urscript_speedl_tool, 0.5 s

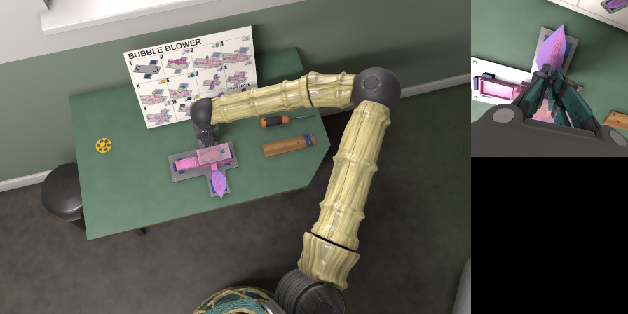R -99 1336 563, -2 100 6, 97 1 25, 8. Base. Camera 2141, 0 94 35, 100 0 0

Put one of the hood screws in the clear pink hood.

speedl(in_tool([0.000, -0.003, 0.004, 0.00, 0.00, 0.00]), a=5)
rq_move(242)
set_base([0.000, 0.000, 0.000])
